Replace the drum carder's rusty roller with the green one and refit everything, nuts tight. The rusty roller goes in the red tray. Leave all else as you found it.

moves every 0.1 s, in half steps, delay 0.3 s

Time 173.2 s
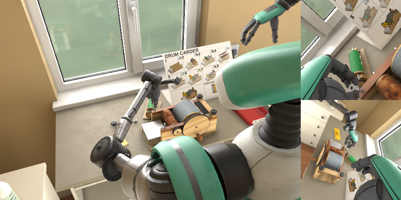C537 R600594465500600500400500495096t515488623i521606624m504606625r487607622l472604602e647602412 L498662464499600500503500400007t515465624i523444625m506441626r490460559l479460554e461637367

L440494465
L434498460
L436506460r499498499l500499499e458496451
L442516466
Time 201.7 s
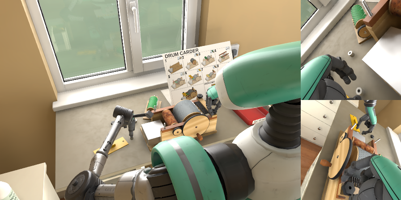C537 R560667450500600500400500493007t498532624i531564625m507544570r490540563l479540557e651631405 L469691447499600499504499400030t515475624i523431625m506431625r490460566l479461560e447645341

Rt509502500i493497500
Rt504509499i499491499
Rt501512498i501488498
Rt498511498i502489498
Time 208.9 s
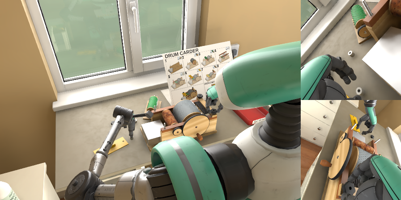C537 R560667450500600500400500493010t515529624i516567625m507544570r490540563l479540557e651631405 L469691447499600499504499400030t515475624i523431625m506431625r490460566l479461560e447645341

Rt500498500i500502500
Rt499495500i500504499
Ri500504500
hold
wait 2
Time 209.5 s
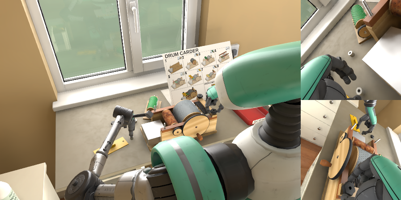C537 R560667450500600500400500493017t515525624i515570625m507544570r490540563l479540557e651631405 L469691447499600499504499400030t515475624i523431625m506431625r490460566l479461560e447645341

hold
Rt500499500i500499500m500500503r500500502l500499501
Rm499500504l500500502
Rt500500501i500500501r500500502l500499502
Rt500504500i500496500m500500502
hold
Rt500505500i500494500
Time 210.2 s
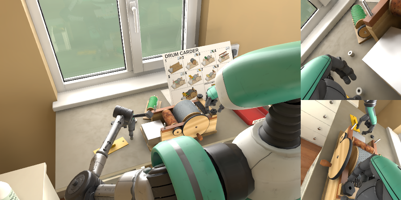C537 R560667450500600500400500493019t515524624i515571625m506544573r490540565l479540559e651631405 L469691447499600499504499400030t515475624i523431625m506431625r490460566l479461560e447645341

Rt500504500i500498500
Rt500501500i500501500
Rt500503499i500495499m500500499
Rt501506498i501491498m500500497r500500497l500500497
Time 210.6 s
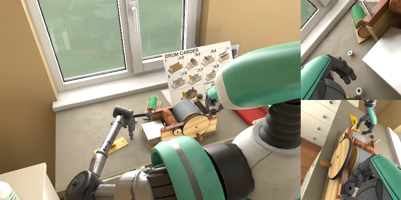C537 R560667450500600500400500493013t515528624i515568626m507544574r490540566l479539559e651631405 L469691447499600499504499400030t515475624i523431625m506431625r490460566l479461560e447645341

hold
Rm500500497r500500497
Rt500506499m500500497r500500497l501501498
Rm500500497l501501498
Rm500500497r500500497l500501498
hold
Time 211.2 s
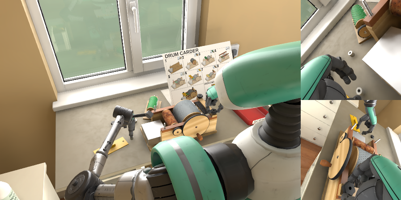C537 R560667450500600500400500493011t515528624i516567625m507544571r491540562l479539556e651631405 L469691447499600499504499400030t515475624i523431625m506431625r490460566l479461560e447645341

Rm500500497r499501498l500500498
hold
hold
Rm500501499r500501499l500501499
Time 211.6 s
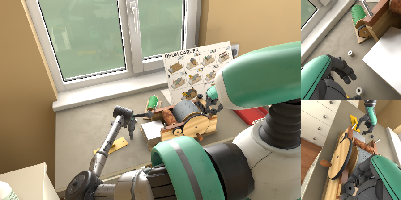C537 R560667450500600500400500493011t515529624i515567625m507544567r490540559l479540554e651631405 L469691447499600499504499400030t515475624i523431625m506431625r490460566l479461560e447645341

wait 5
Ri501495499m500500501r500500501l500500501
Rt500497500i500503500m500500502r500500502
Rt500495500i500505500m500500503r500499503l500499502
Rm500500503
Rt501497500i499502500r500500502l501500502
Rt502499500m500500502r500500502
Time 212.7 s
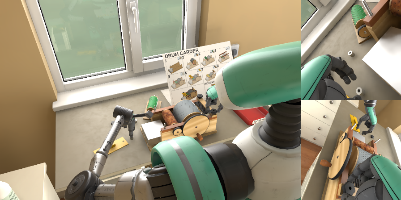C537 R560667450500600500400500493014t515527624i516569626m507545566r490541559l478541553e651631405 L469691447499600499504499400030t515475624i523431625m506431625r490460566l479461560e447645341

Ri499500500l500500502
Rt501503500i500497500m500500502
Rt500508499i500492499r500500501
Rt500512498i501488498
Rt498510498i502489498r500500501
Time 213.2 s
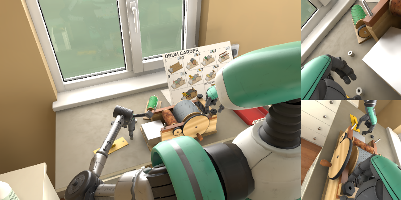C537 R560667450500600500400500493018t517524624i515571625m507544570r490541562l478541556e651631405 L469691447499600499504499400030t515475624i523431625m506431625r490460566l479461560e447645341

Rm500500501l501500501
Rt497508498i503491498
Rt495509498i504491498
Rt494510498i505490498
Rt494511499i506489498
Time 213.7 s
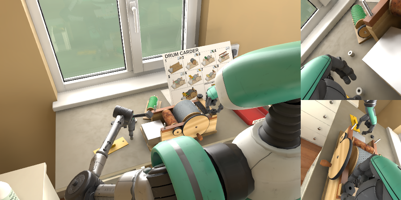C537 R560667450500600500400500493011t516529624i516567625m507544571r490541563l478540557e651631405 L469691447499600499504499400030t515475624i523431625m506431625r490460566l479461560e447645341

Rt495513499i505488498
Rt496513499i503488498r500500501
Rt499513498i501489497
Rt496504499i503498499
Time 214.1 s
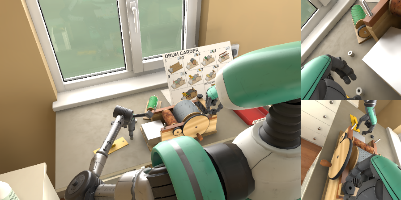C537 R560667450500600500400500493009t507530624i524564626m507544571r490541563l479540557e651631405 L469691447499600499504499400030t515475624i523431625m506431625r490460566l479461560e447645341

Rt496501500i504502500
Rt496499500i505503500
Rt499497500i501505501
Rt507493499i494508500
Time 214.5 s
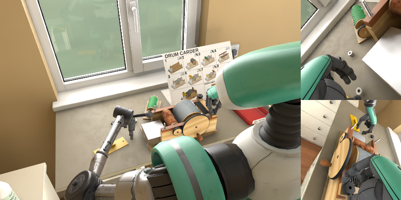C537 R560667450500600500400500493003t500533624i529560625m507544571r490541564l479540558e651631405 L469691447499600499504499400030t515475624i523431625m506431625r490460566l479461560e447645341

Rt514492500i486508500
Rt517493500i484506500
Rt512498500i489501500
Rt506505499i496495499
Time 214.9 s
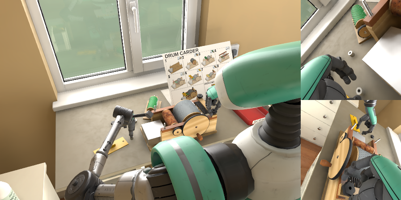C537 R560667450500600500400500493013t505528624i525569626m507544571r490541564l479540558e651631405 L469691447499600499504499400030t515475624i523431625m506431625r490460566l479461560e447645341

Rt502510498i501490498
Rt500511498i501489498
Rt498508498
Rt497508498i502491498
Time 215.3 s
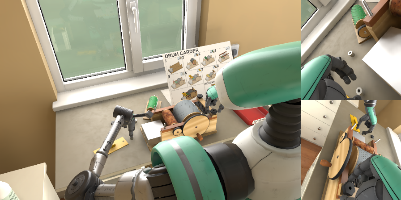C537 R560667450500600500400500493013t516528624i515568625m507544571r490541564l479540558e651631405 L469691447499600499504499400030t515475624i523431625m506431625r490460566l479461560e447645341

Rt496509498i504490498
Rt495509498i506490498
Rt494511498i506489498
Rt494512499i505489498
Rt495513499i504489498
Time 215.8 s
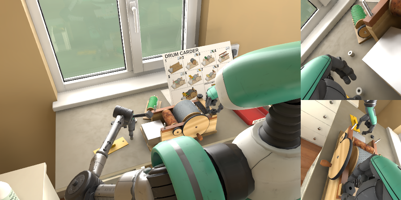C537 R560667450500600500400500493011t514529624i518566625m507544571r490541564l479540558e651631405 L469691447499600499504499400030t515475624i523431625m506431625r490460566l479461560e447645341

Rt497514499i502489498
Rt499513498
Rt495503499i504500500
Rt494500499i505503500
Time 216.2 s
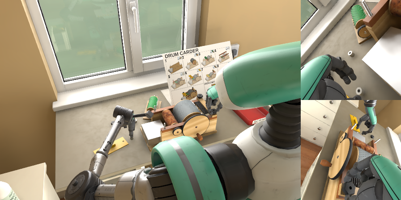C537 R560667450500600500400500494005t504532625i527560626m507544571r490541564l479540558e651631405 L469691447499600499504499400030t515475624i523431625m506431625r490460566l479461560e447645341

Rt496498499i504505500
Rt503495500i497507500
Rt511492500i489509500
Rt516492500i484507500
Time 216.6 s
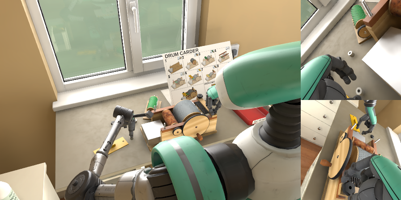C537 R560667450500600500400500493004t498533624i532561626m507544571r490541564l479540558e651631405 L469691447499600499504499400030t515475624i523431625m506431625r490460566l479461560e447645341

Rt514496500i487503500
Rt508502499i493497499
Rt503508499i498492499
Rt501511498i501489498
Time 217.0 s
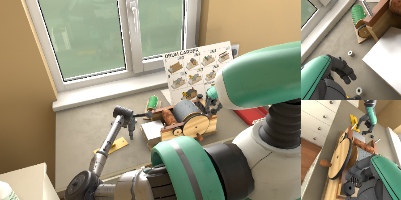C537 R560667450500600500400500493017t511525625i519571626m507544571r490541564l479540558e651631405 L469691447499600499504499400030t515475624i523431625m506431625r490460566l479461560e447645341

Rt498509498i501490498
Ri502491498
Rt496509498i503491498
Rt496509498i505491498
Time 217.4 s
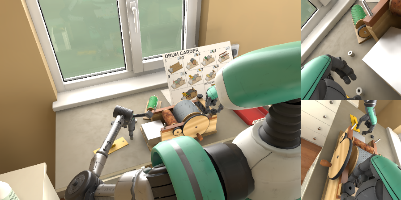C537 R560667450500600500400500493011t516529624i515567625m507544571r490541564l479540558e651631405 L469691447499600499504499400030t515475624i523431625m506431625r490460566l479461560e447645341

Rt495510498i506490498
Rt495512498i506489498
Rt495513499i504489498
Rt497513499i503489498
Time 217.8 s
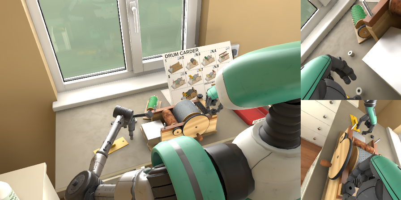C537 R560667450500600500400500493010t510530624i522565625m507544571r490541564l479540558e651631405 L469691447499600499504499400030t515475624i523431625m506431625r490460566l479461560e447645341

Rt499513499i501490498
Rt496504499i504499500
Rt495501499i505502500
Rt495499499i504504500
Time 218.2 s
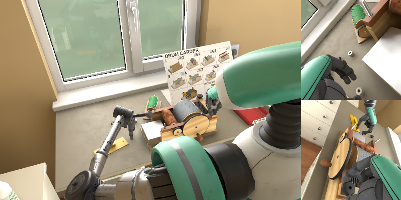C537 R560667450500600500400500494004t502533625i528560625m507544571r490541564l479540558e651631405 L469691447499600499504499400030t515475624i523431625m506431625r490460566l479461560e447645341

Rt500496500i500506500
Rt508492500i492508500
Rt515492500i485508500
Rt516494500i484505500
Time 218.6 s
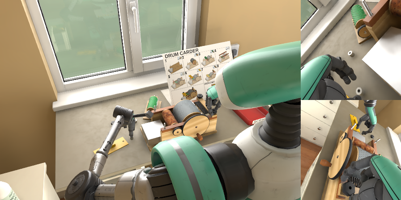C537 R560667450500600500400500493006t497532624i532563625m507544571r490541564l479540558e651631405 L469691447499600499504499400030t515475624i523431625m506431625r490460566l479461560e447645341

Rt511499500i491500500
Rt505506499i497494499
Rt502511498i501489498
Rt498510498i501489498
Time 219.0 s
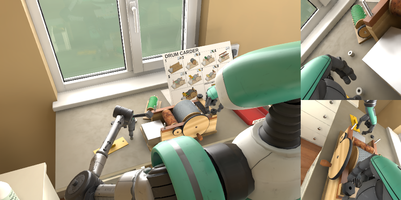C537 R560667450500600500400500493017t515525624i515571626m507544571r490541564l479540558e651631405 L469691447499600499504499400030t515475624i523431625m506431625r490460566l479461560e447645341

hold
Rt497508498i503491498
Rt496509498i504491498
Rt495510498i506490498
Rt494511498i505490498
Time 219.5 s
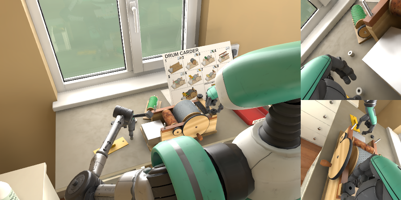C537 R560667450500600500400500493011t515529624i515567625m507544571r490541564l479540558e651631405 L469691447499600499504499400030t515475624i523431625m506431625r490460566l479461560e447645341

Rt495513499i505489498
Rt496513499i503489498
Rt498513499i502489498
Rt496504499i504498500
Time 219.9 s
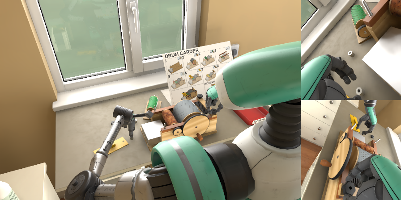C537 R560667450500600500400500493009t508530624i523564625m507544571r490541564l479540558e651631405 L469691447499600499504499400030t515475624i523431625m506431625r490460566l479461560e447645341

Rt495502499i504501500
Rt495500499i505503500
Rt498498500i502505500
Rt505494500i496507500
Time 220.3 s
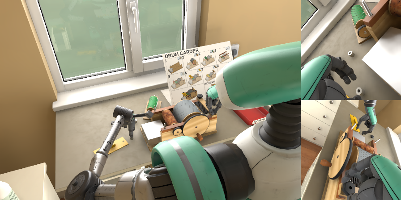C537 R560667450500600500400500494004t500533624i530560625m507544571r490541564l479540558e651631405 L469691447499600499504499400030t515475624i523431625m506431625r490460566l479461560e447645341

Rt513492500i488508500
Rt517493500i484507500
Rt513497500i488502500
Rt507503499i494496499
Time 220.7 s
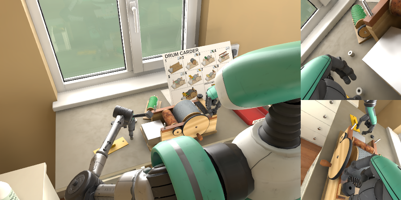C537 R560667450500600500400500493010t501530624i529566625m507544571r490541564l479540558e651631405 L469691447499600499504499400030t515475624i523431625m506431625r490460566l479461560e447645341

Rt502509499i499490499
Rt501511498i501489498
Rt498509498
Rt497508498i502491498
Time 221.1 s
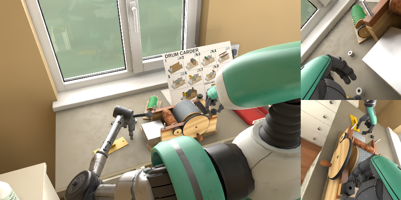C537 R560667450500600500400500493014t516527624i515568625m507544571r490541564l479540558e651631405 L469691447499600499504499400030t515475624i523431625m506431625r490460566l479461560e447645341

Rt496509498i503491498
Rt495510498i505490498
Rt494511498i506490498
Rt495512498i506489498
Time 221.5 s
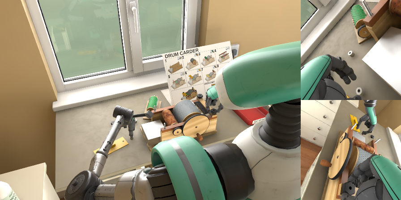C537 R560667450500600500400500493011t514529624i516567625m507544571r490541564l479540558e651631405 L469691447499600499504499400030t515475624i523431625m506431625r490460566l479461560e447645341

Rt495513498i504489497
Rt497513499i502489498
Rt500513499i501490498
Rt496503499i504499500
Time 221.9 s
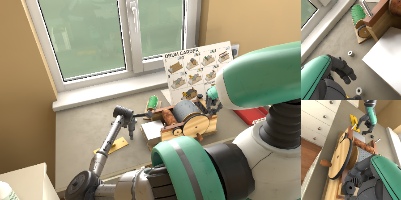C537 R560667450500600500400500493007t505531624i525562625m507544571r490541564l479540558e651631405 L469691447499600499504499400030t515475624i523431625m506431625r490460566l479461560e447645341

Rt495500499i505503500
Rt496499499i504504500
Rt502495500i499507500
Rt510492500i491508500
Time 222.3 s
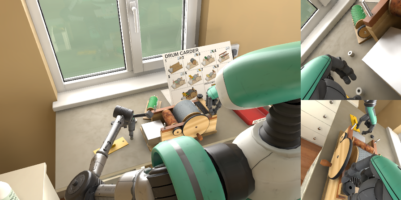C537 R560667450500600500400500494004t499533624i531560625m507544571r490541564l479540558e651631405 L469691447499600499504499400030t515475624i523431625m506431625r490460566l479461560e447645341

Rt516492500i485508500
Rt515494500i485505500
Rt509501500i491499500
Rt504507499i498492499
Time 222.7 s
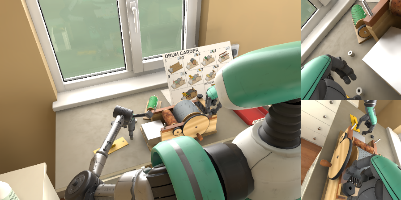C537 R560667450500600500400500493015t508527624i523570625m507544571r490541564l479540558e651631405 L469691447499600499504499400030t515475624i523431625m506431625r490460566l479461560e447645341

Rt501511498i501488498
Rt498510498i501490498
Ri502491498
Rt497509498i503491498
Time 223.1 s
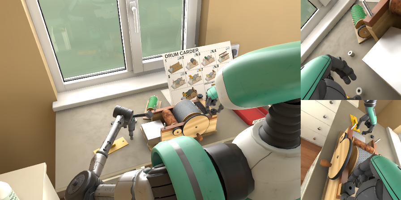C537 R560667450500600500400500493012t516529624i515567625m507544571r490541564l479540558e651631405 L469691447499600499504499400030t515475624i523431625m506431625r490460566l479461560e447645341

Rt496509498i505491498
Rt495510498i505490498
Rt494511498i505489498
Rt495513499i504489498
Rt496514499i503489498
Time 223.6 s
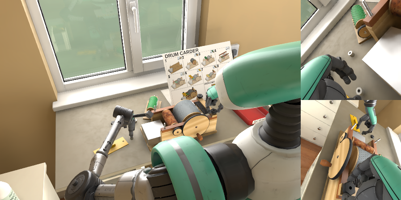C537 R560667450500600500400500493011t511529624i520566625m507544571r490541564l479540558e651631405 L469691447499600499504499400030t515475624i523431625m506431625r490460566l479461560e447645341

Ri502489498
Rt496504499i504498500
Rt496501499i505502500
Rt495499500i505504500
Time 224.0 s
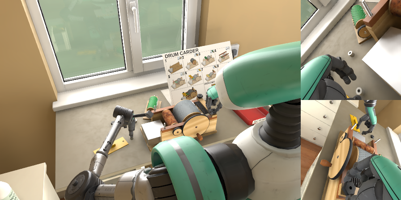C537 R560667450500600500400500493005t503533625i527561625m507544571r490541564l479540558e651631405 L469691447499600499504499400030t515475624i523431625m506431625r490460566l479461560e447645341

Rt499497500i501505500
Rt507493500i494507500
Rt514492500i486508500
Rt516493500i484506500
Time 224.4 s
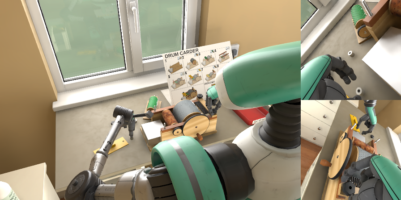C537 R560667450500600500400500493006t497532625i533562626m507544571r490541564l479540558e651631405 L469691447499600499504499400030t515475624i523431625m506431625r490460566l479461560e447645341

Rt512498499i489501500
Rt506505498i496495499
Rt502510498i500490498
Rt500511498i501489498
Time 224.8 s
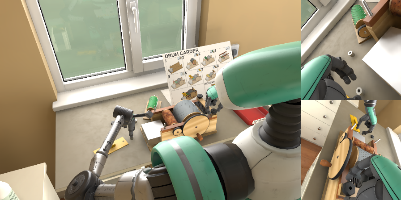C537 R560667450500600500400500493018t515525625i515571626m507544571r490541564l479540558e651631405 L469691447499600499504499400030t515475624i523431625m506431625r490460566l479461560e447645341

Rt498509499
Rt497508499i502491499
Rt496509498i504491498
Rt495510498i506490498
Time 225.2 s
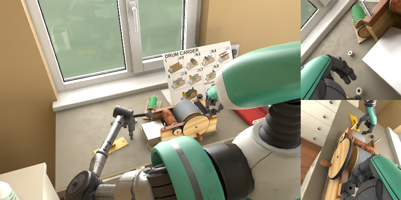C537 R560667450500600500400500493011t516529624i515567625m507544571r490541564l479540558e651631405 L469691447499600499504499400030t515475624i523431625m506431625r490460566l479461560e447645341

Rt494511498i506489497
Rt495512498i505489497
Rt496513499i504489498
Rt498513499i502489498
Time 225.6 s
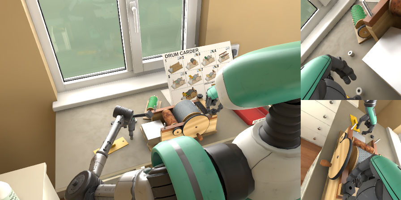C537 R560667450500600500400500493010t510529624i521565626m507544571r490541564l479540558e651631405 L469691447499600499504499400030t515475624i523431625m506431625r490460566l479461560e447645341

Rt500513498
Rt496502499i504500500
Rt495499499i505503500
Rt496498500i503505500
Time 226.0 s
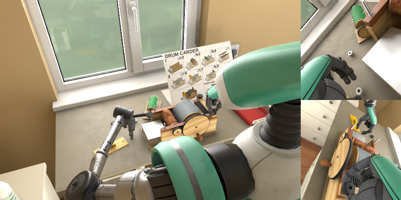C537 R560667450500600500400500494003t502534625i528559625m507544571r490541564l479540558e651631405 L469691447499600499504499400030t515475624i523431625m506431625r490460566l479461560e447645341

Rt503495500i497507500
Rt511492500i489509500
Rt517492500i485507500
Rt514496500i487503500
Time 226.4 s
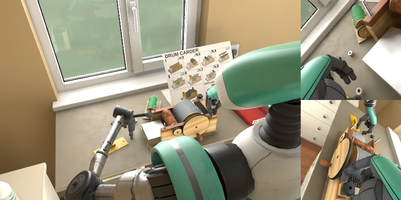C537 R560667450500600500400500493008t498531624i531564625m507544571r490541564l479540558e651631405 L469691447499600499504499400030t515475624i523431625m506431625r490460566l479461560e447645341

Rt508502499i493497500
Rt503508498i498492499
Rt501511498i501489498
Rt499509499i502490499
